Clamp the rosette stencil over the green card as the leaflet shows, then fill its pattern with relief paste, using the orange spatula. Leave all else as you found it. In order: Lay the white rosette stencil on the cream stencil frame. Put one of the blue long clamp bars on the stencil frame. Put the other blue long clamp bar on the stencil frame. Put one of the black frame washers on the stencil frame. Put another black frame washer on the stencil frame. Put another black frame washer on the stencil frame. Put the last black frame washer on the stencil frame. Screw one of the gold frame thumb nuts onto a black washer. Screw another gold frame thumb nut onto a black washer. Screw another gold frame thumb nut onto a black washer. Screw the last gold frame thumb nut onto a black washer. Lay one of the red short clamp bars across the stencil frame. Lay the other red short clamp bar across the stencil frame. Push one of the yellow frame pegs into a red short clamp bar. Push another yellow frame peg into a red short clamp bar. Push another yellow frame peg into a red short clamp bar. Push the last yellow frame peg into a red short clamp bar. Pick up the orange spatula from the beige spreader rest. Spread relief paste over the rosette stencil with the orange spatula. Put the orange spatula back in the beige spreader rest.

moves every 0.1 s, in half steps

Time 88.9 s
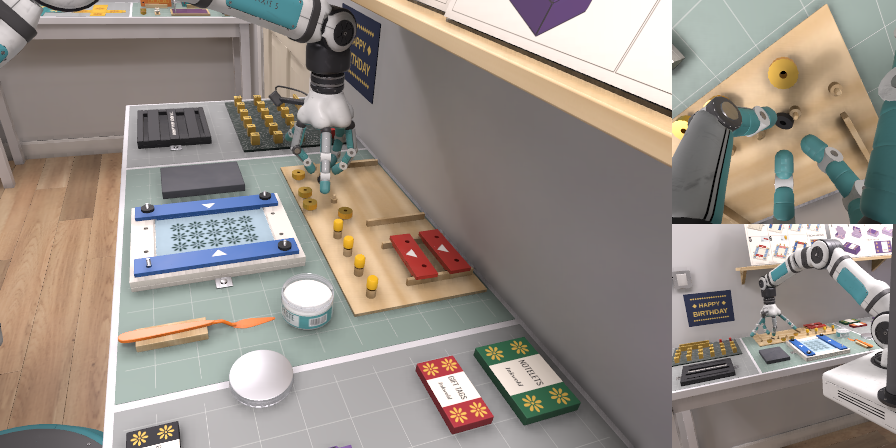C533 R501606464501600500593499536032t500476646i613464629m514519647r486520646l388463629e423517402

hold
hold
R499504498
R499512498
R497518499
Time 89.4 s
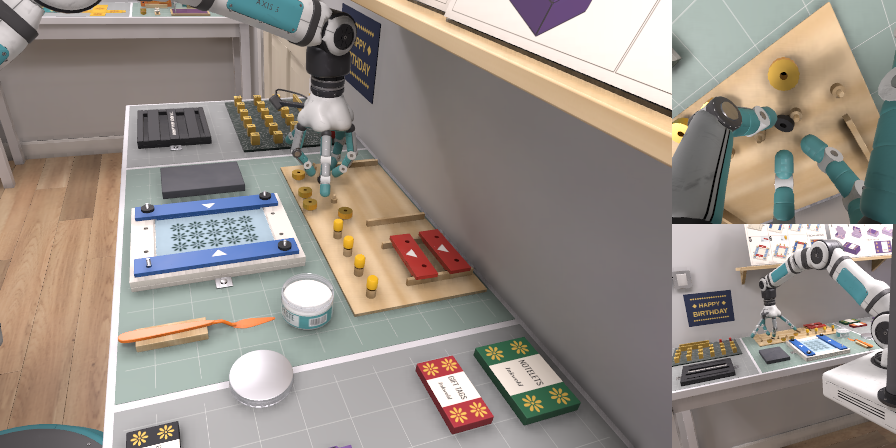C533 R501608464501600500593499536032t500476646i613464629m514519647r486520646l388463629e424517402

R497518499
R497516499
R499512498501502502500
R504506499
R509500501500500500500
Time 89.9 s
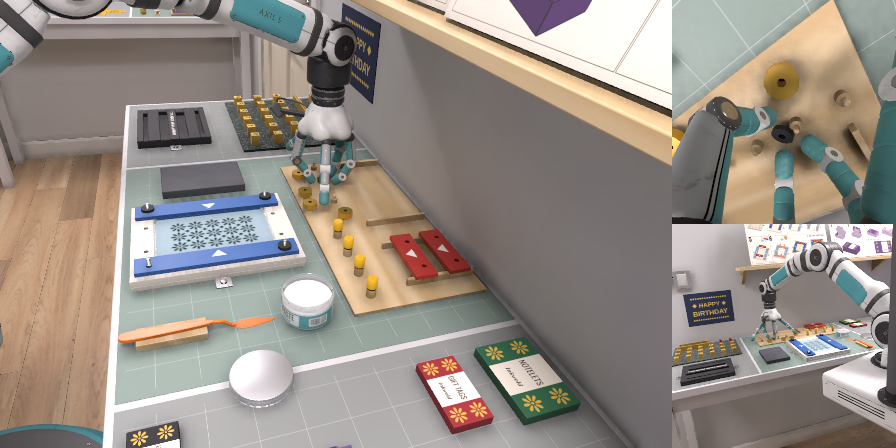C533 R501611464500600500594500535032t500476646i613464629m514519647r486520646l388463629e425519403

R513498502
R518498503
R516498503
R511498503
hold
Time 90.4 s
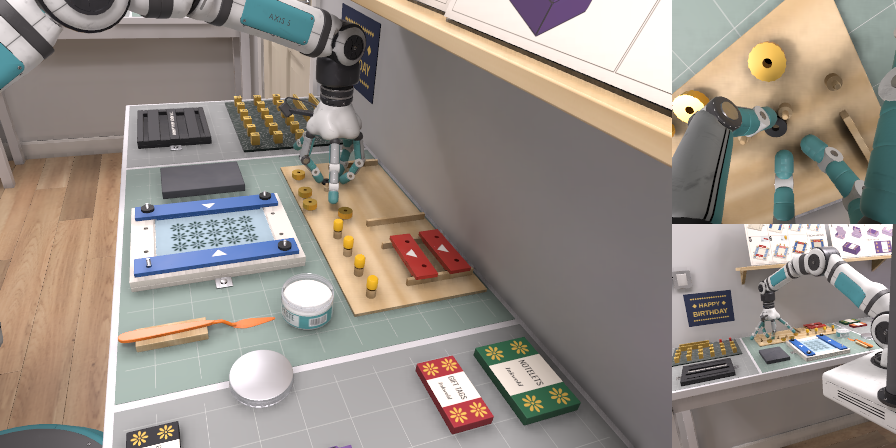C533 R505611466500600500594500535032t500476646i613464629m514519647r486520646l388463629e427522404

hold
hold
R494498495t500501500i499500500m499499500r501499500
R491500492t500505498i498500502m497496498r502496498l502501502
R491502490t500501500i500499500m499499500r501499500l500501500
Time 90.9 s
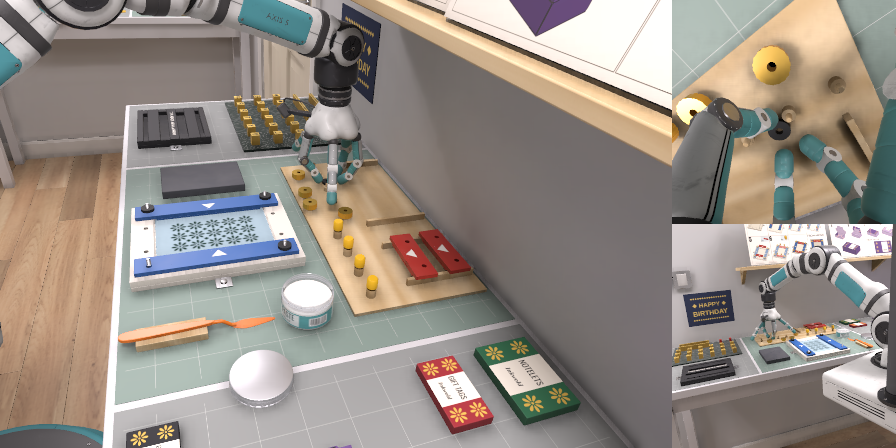C533 R504612465500600500594500535027t500479646i612464630m513517646r487518646l388463630e427521404

R491504490i501500499l499500500
Rm501501501r499501501
R497500497m501501501
Rt500499501
Rt500502500m499498500r501498500
Rt500504500m498496500r502497500
Rt500505500r503496500
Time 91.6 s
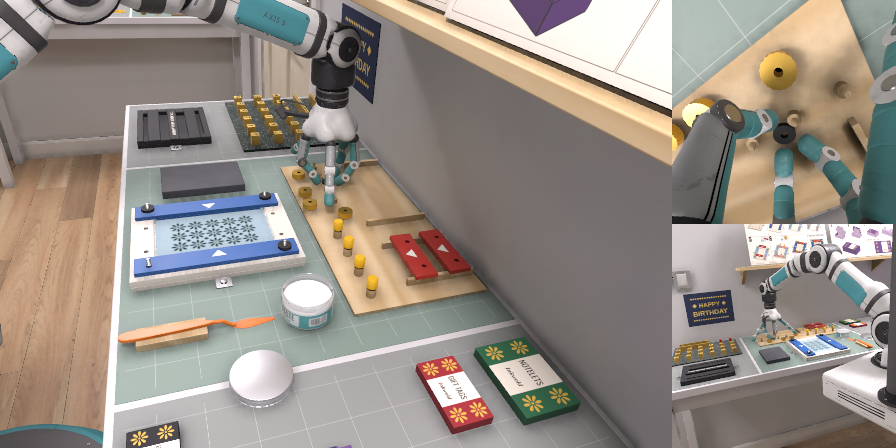C533 R503612464500600500594500535025t500480646i610465632m512517646r488517646l387463629e426520403

Rt500504500m497496500
Rt500504500m497496500r503496500
Rt500504500m497496500r503496500
Rt500504500m497496500r503496500
Rt500501500m500499500r500499500
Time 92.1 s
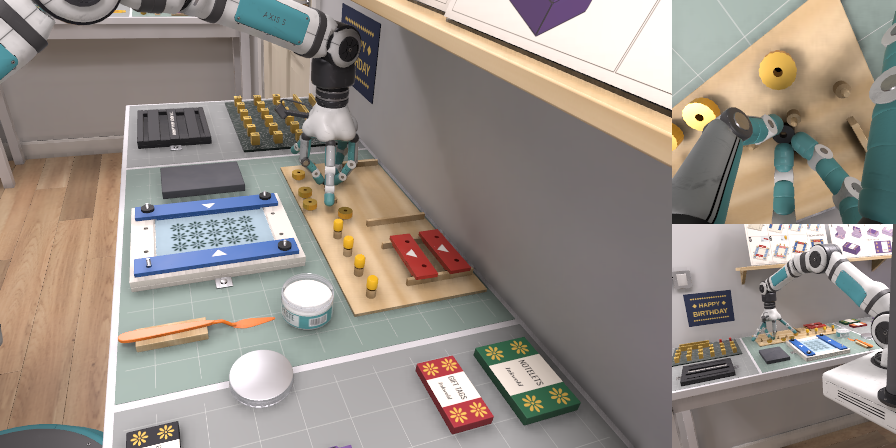C533 R503612464500600500594500535014t500485647i610465632m509512647r491512647l387463629e426520403

Rt500504497i502499498m498497497r502497497l502501502
Rt500505497i500499500m497496497r503496497l504501504
Rt500506497i499500501m496495497l505502505
Ri498500501m497496498l505501504
Ri498501502r503496498
Rt500504498
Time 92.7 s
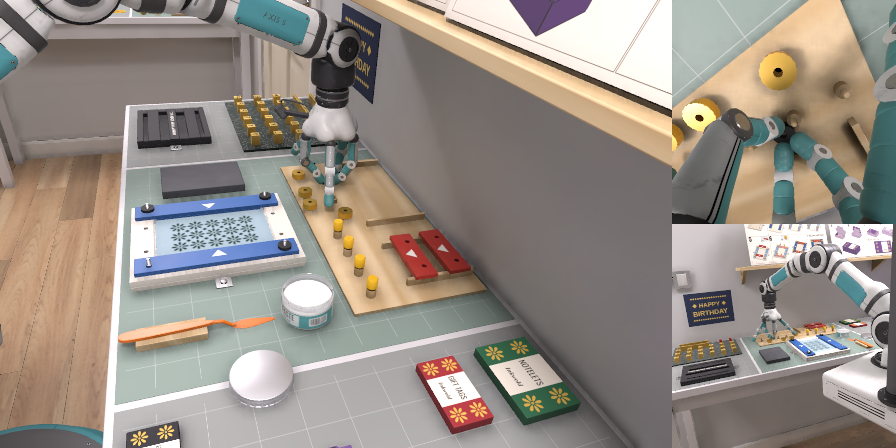C533 R503612464500600500593500535012t500487646i608465634m508511646r491512646l394465635e426520403

Ri497501502m497496498l503501502
R499498496i499500501l504502503
R499494496
R495486491i499501501l503501502
R488474481t500502499i499500500
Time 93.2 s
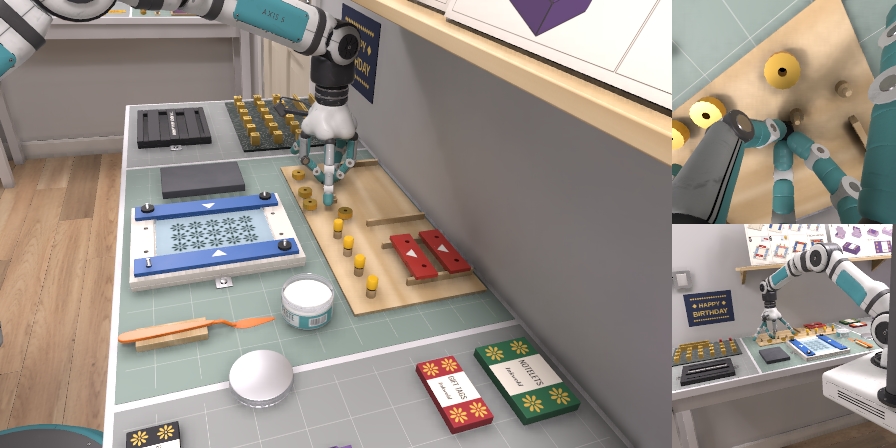C533 R502610463500600500594500535006t500489644i605466636m507509645r493509645l398467638e425519403

R478462465500502500500t500503498i499500501m498497498r503498498l503501502
R467456448t500504498i497501502m497497498r503497498l504501503
R458456434502502499500t500505497i495502504m497496497l505502503
R452458423502504499500t500506497m496496497r504496497l506502503
R447464418i495502503m496495496r504495496l505502503
